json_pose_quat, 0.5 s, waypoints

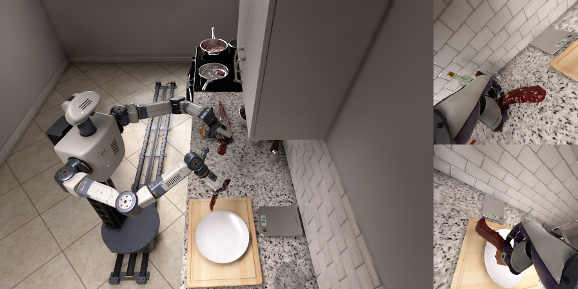R 721 -32 232, 1 0 -100, 100 -9 1, 0, tips 17 43 104, 18 58 109, 6 45 63, -10 43 56, -22 41 51. L 681 268 231, 0 0 -100, -98 -22 0, 0, tips 18 -39 104, 19 -58 106, 6 -45 63, -10 -43 56, -22 -42 51. Base. Camera 909 -691 1333, -18 64 -75, 96 29 1
{"right": {"position": [0.721, -0.032, 0.232], "rotation": [0.002, 0.737, 0.675, 0.003], "gripper": 0.000, "thumb": [0.017, 0.043, 0.104], "index": [0.018, 0.058, 0.109], "middle": [0.006, 0.045, 0.063], "ring": [-0.010, 0.043, 0.056], "little": [-0.022, 0.041, 0.051]}, "left": {"position": [0.681, 0.268, 0.231], "rotation": [0.001, -0.780, 0.626, 0.000], "gripper": 0.000, "thumb": [0.018, -0.039, 0.104], "index": [0.019, -0.058, 0.106], "middle": [0.006, -0.045, 0.063], "ring": [-0.010, -0.043, 0.056], "little": [-0.022, -0.042, 0.051]}, "base": [0.000, 0.000, 0.000]}

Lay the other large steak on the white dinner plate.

{"right": {"position": [0.720, -0.032, 0.232], "rotation": [0.003, 0.737, 0.675, 0.003], "thumb": [0.020, 0.056, 0.097], "index": [0.022, 0.041, 0.098], "ring": [-0.010, 0.044, 0.056], "little": [-0.021, 0.041, 0.051]}, "left": {"position": [0.681, 0.268, 0.232], "gripper": 0.001, "thumb": [0.020, -0.053, 0.096], "index": [0.021, -0.046, 0.099], "little": [-0.021, -0.042, 0.051]}, "base": [0.029, -0.089, -0.037]}
